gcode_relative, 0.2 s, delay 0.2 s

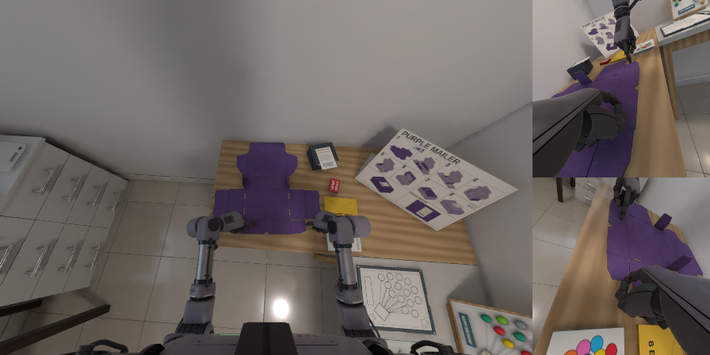R 290 -249 26, -14 -23 -96, 49 83 -27, 0, tips 33 78 95, 26 110 122, 5 40 64, -11 37 59, -27 36 54. L 292 118 1, -13 -16 -98, -47 88 -8, 0, tips 33 -78 95, 27 -114 120, 5 -41 64, -11 -38 59, -27 -36 54. Base. Head 0 69. Camera 216 1 856, 36 0 -93, 0 -100 0

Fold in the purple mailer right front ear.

T1 G91 G1 X-0.2 Y0.7 Z-8.6 A7.9 B0.0 C-0.1 S0.0
T1 M100 (index) -0.6 -1.1 0.5
T2 G91 G1 X-0.6 Y0.3 Z-0.3 A0.0 B0.0 C0.0 S0.4
